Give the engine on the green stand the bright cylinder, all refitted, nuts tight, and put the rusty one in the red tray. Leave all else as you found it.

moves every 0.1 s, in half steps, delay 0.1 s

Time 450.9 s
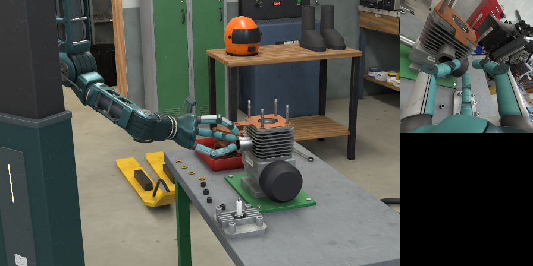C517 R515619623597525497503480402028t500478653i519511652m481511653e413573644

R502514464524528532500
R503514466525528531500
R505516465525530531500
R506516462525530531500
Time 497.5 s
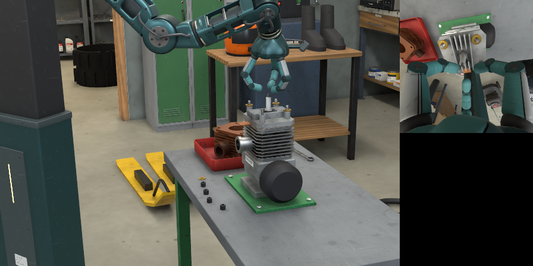C517 R538590638495600502462499408031t500476636i521512636m479512636e472552632

R415550545501494506500
R420560542500492504500
R428568540499490503500
R435576540500490500500
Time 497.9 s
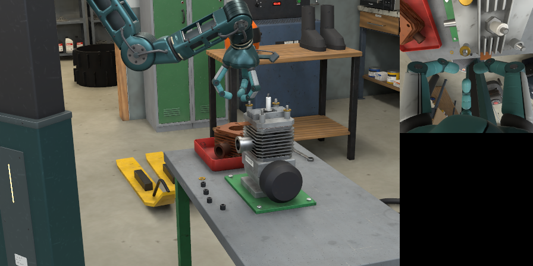C517 R519600648490600501466498406031t500476636i521512636m479512636e456563638

R446582539500490500500
R454590536501488497500
R461594532501486497500
R464598530501484497500
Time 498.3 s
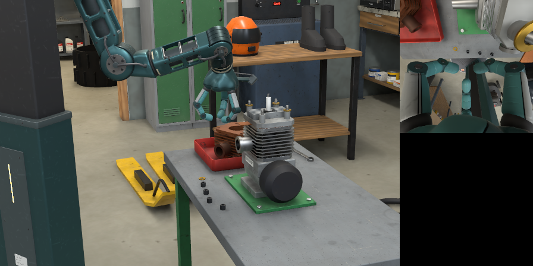C517 R507618656491600500474498403031t500476636i521512636m479512636e442569641

R471596529501484495500
R472598528502486492500
R475596524502486492500
R475592521502486492500
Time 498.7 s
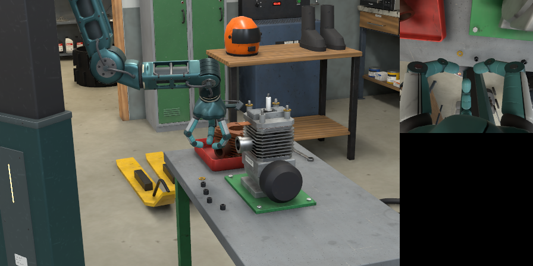C517 R500639663494600500485499401031t500476636i521512636m479512636e435571643

R482574517500488493500
R487552510500492493500
R496526505
hold
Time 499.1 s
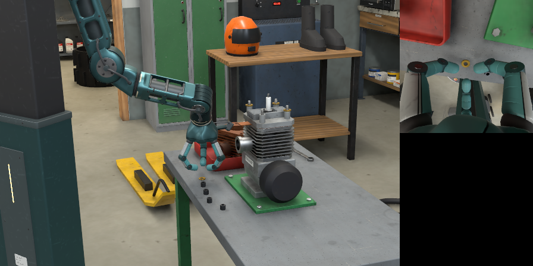C517 R496656666500600500494500400031t500476636i521512636m479512636e435571644

R500498500
hold
R500502500
R500510500
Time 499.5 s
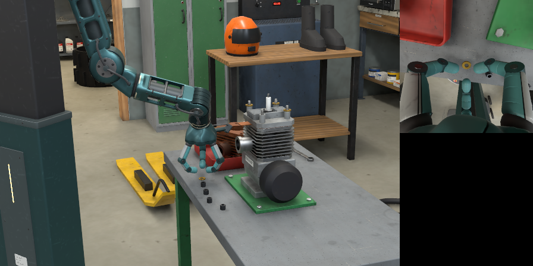C517 R495657667500600500494500400031t500476636i521512636m479512636e435571644

R500518500
R500520500500498500500
R500518500
R500516500500500500500
